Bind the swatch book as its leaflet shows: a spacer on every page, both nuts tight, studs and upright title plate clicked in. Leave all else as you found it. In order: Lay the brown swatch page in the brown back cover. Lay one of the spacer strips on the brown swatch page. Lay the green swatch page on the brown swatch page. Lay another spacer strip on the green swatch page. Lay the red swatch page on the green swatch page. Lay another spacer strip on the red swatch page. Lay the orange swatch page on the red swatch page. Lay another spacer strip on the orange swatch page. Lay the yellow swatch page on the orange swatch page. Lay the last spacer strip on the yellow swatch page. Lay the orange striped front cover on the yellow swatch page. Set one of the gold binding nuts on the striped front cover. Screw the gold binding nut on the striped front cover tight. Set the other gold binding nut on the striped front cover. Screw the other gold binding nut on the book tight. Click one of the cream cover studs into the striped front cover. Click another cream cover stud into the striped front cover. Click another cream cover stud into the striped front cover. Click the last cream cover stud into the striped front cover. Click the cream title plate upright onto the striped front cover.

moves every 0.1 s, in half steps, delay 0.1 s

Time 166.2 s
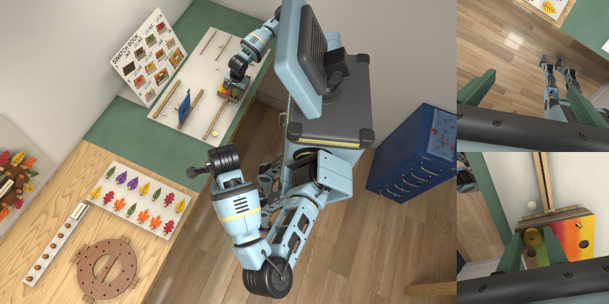C563 R528818493500600500409500541033e582734540 L511727330500600499516501599110e539702265

R501500498500494500500
R501500498500474500500e497492500
R500500500500448500500
R499500502500420500500
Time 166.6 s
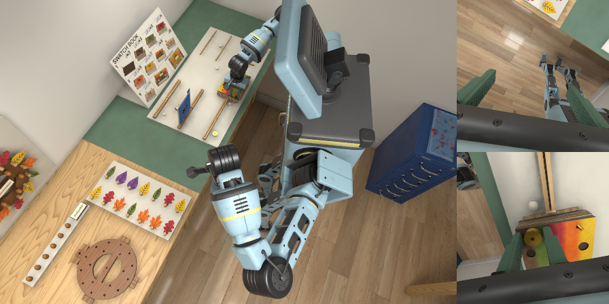C563 R528818493500600500406500534033e582734540 L511727330500600499516501599110e539702265

R502502501500398500500
R500500500500388500500
R500500500500386500500e494490501
R500500500500386500500
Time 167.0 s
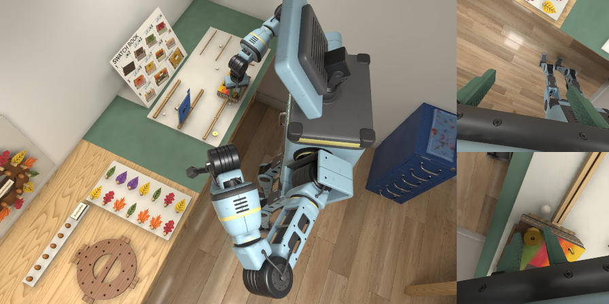C563 R528818493500600500406500466033e582733540 L511727330500600499516501599110e539702265

R500498500500388500500
R501500498500386500500
R500500500500386500500
R500500500500388500500e492490501
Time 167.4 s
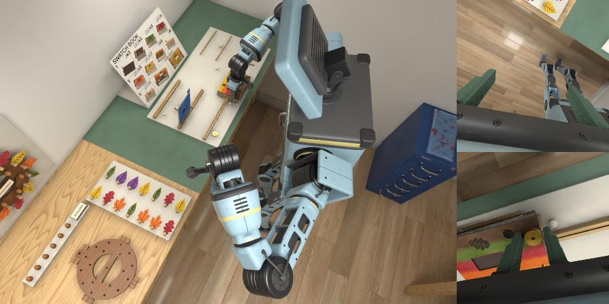C563 R528818493500600499463499407033e581732541 L511727330500600499516501599110e539702265

R500500500500388500500
R500500500500386500500
R500498500500386500500
R500500500500386500500
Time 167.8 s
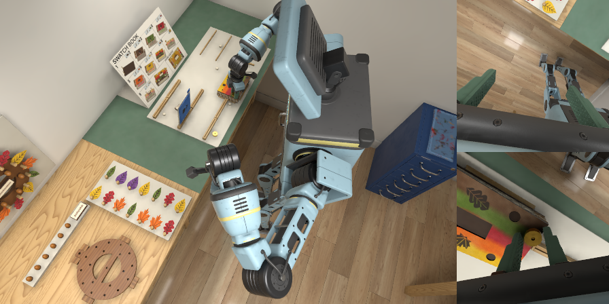C563 R528818493500600499544500410033e580730541 L511727330500600499516501599110e539702265

R500502500500386500500e491492498
R500500500500386500500
R500500500502388501500
R500500500500386500500
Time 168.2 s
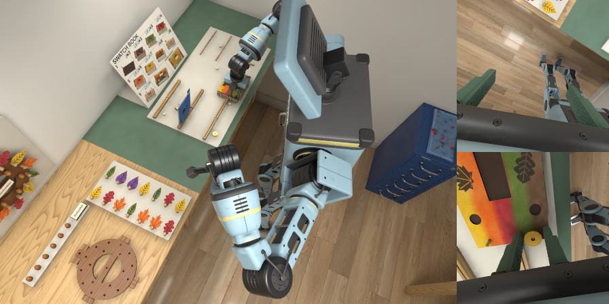C563 R528818493500600499596500473033e579729541 L511727330500600499516501599110e539702265

R500500500500386500500e493490500
R500500500500388500500
R500500500500388500500
R500500500500386500500
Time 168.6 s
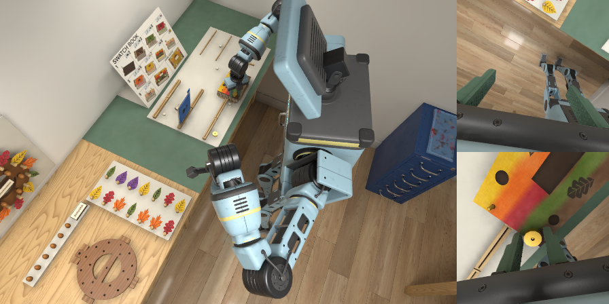C563 R528818493500600500584500554033e578727541 L511727330500600499516501599110e539702266

R500500500500388500500
R500500500500388500500e494490498
R500500500500390500500
R498500499499406502500
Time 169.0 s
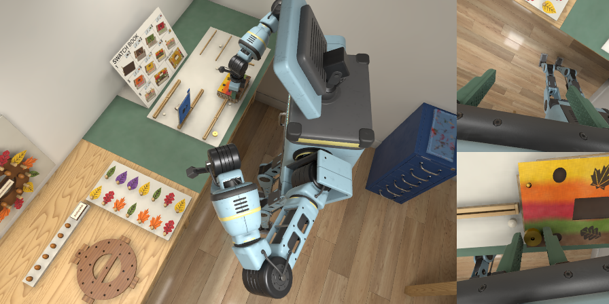C563 R528818493500600500517500599033e577726540 L511727330500600499516501599110e539702265

R501502498500432500500
R499500502500462500500
hold
R500500500
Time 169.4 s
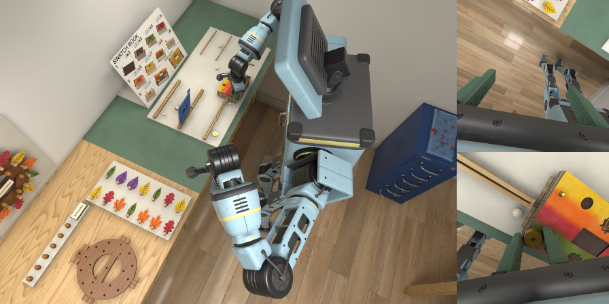C563 R528818493500600500465500594033e576725540 L511727330500600499516501599110e539702265

hold
R500500500500500500468
hold
hold
hold
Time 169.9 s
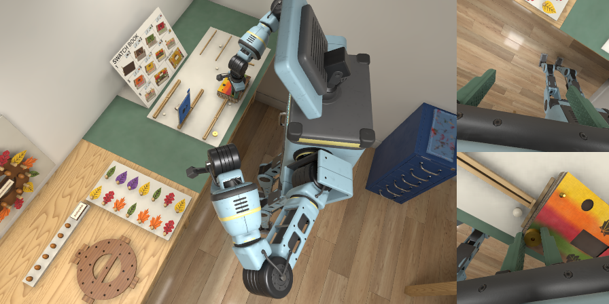C563 R528818493500600500464500593024e576725540 L511727330500600499516501599110e539702265

R500500500500504500500
R500500500500526500500
R500500500500554500500
R500500500500582500500e500500500
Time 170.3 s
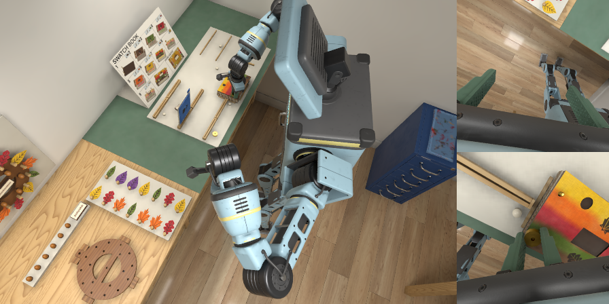C563 R528818493500600500472500596024e577726540 L511727330500600499516501599110e539702265

R500500500500602500500
R500500500500610500500
R500500500500614500500
R500500500500614500500
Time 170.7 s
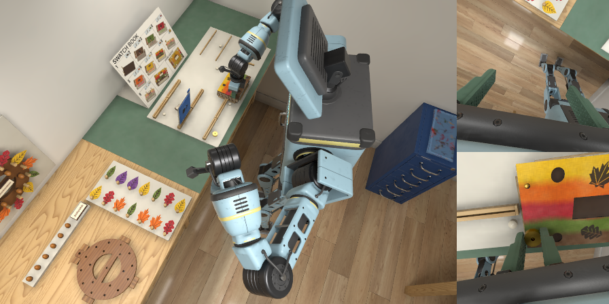C563 R528818493500600500540500592024e577727540 L511727330500600499516501599110e539702265

R500500500500614500500e502502501
R500500500500614500500
R500500500500614500500
R500500500500612500500
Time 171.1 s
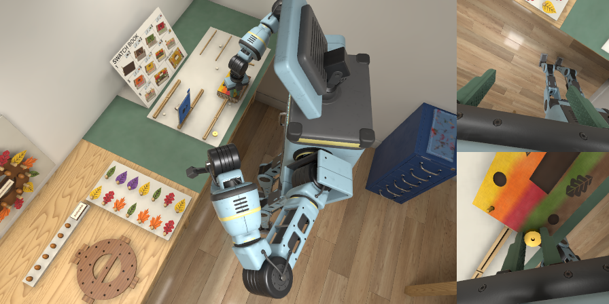C563 R528818493500600500595500531024e578728541 L511727330500600499516501599110e539702265

R500500500500614500500
R500500500500614500500e502502501
R500500500500614500500
R500500500500614500500
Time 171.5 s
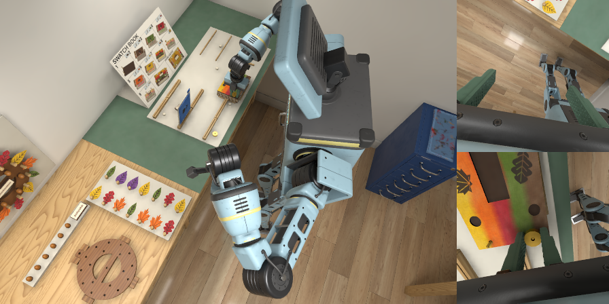C563 R528818493500600500587500450024e579729541 L511727330500600499516501599110e539702265

R500500500500614500500
R500500500500612500500
R500500500500614500500e503500500
R500500500500614500500
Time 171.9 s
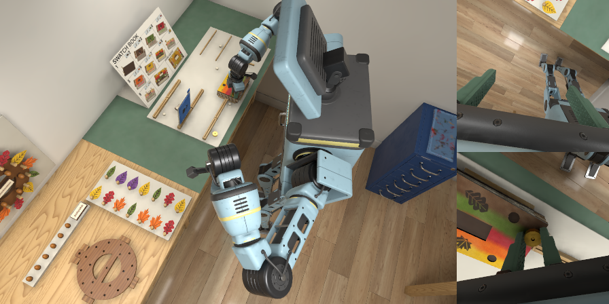C563 R528818493500600500511500401024e580731541 L511727330500600499516501599110e539702265

R499500502500614500500
R499500502500614500500
R499500502499616502500
R499500502499616502500e503500502
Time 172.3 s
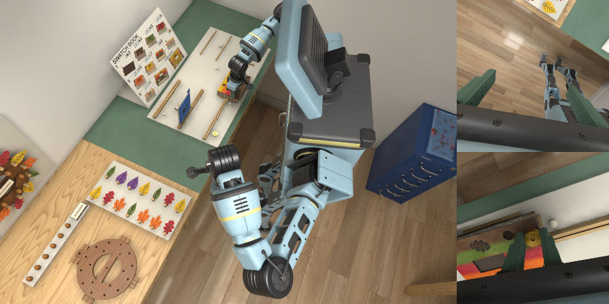C563 R528818493500600500441500419024e581732540 L511727330500600499516501599110e539702265

R499500502500614500500
R499500502500612500500
R499500502500610500500
R500500503500594500500
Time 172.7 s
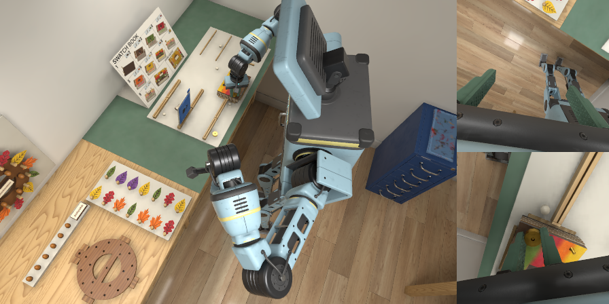C563 R528818493500600500400500490024e581733541 L511727330500600499516501599110e539702266

R500500503500570500500
R500500503502540501500
hold
hold
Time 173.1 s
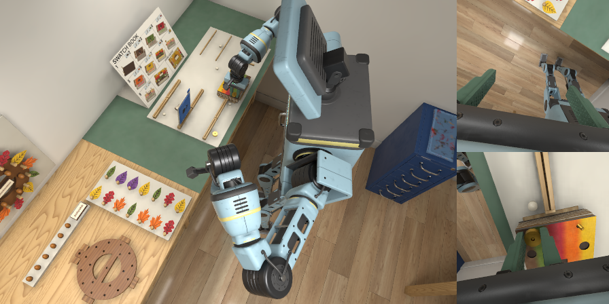C563 R528818493500600500409500543024e582734541 L511727330500600499516501599110e539702265

hold
R499498502500498500510
R499498502500498500509
hold
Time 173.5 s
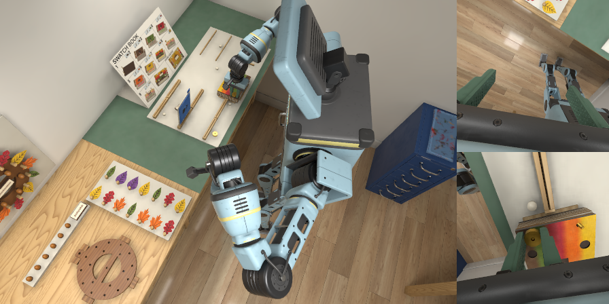C563 R528818493500600499409500542030e582734541 L511727330500600499516501599110e539702265

hold
R501502498500486500500
R501500498500462500500e497492500
R500500500500434500500
